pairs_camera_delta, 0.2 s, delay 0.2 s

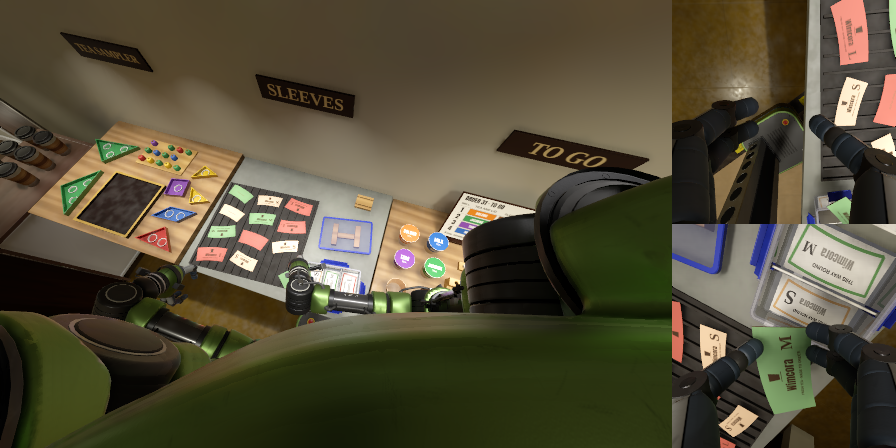R -110 180 840, 4 23 97, 31 92 -23, 38, tips 0 -27 145, 12 28 146, -12 27 146. L -474 196 720, -14 36 92, 41 -83 39, 45, tips 0 32 145, 12 -31 146, -12 -30 147. Base. Camera 954, 0 -41 -91

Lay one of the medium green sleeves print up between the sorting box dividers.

R: position x=+81 y=+0 z=-21 rotation rx=+15.2 ry=-4.2 rz=-46.9 grip=-15 thumb thumb_x=+0 thumb_y=+4 thumb_z=-1 index index_x=+0 index_y=-4 index_z=+0 middle middle_x=+0 middle_y=-3 middle_z=+0 | L: position x=+0 y=+0 z=+0 rotation rx=+0.0 ry=-0.1 rz=+0.0 grip=+1 thumb thumb_x=+0 thumb_y=+1 thumb_z=+0 index index_x=+0 index_y=+0 index_z=+0 middle middle_x=+0 middle_y=+0 middle_z=+0 | base forward=+0 left=+0 turn_left=+0.0
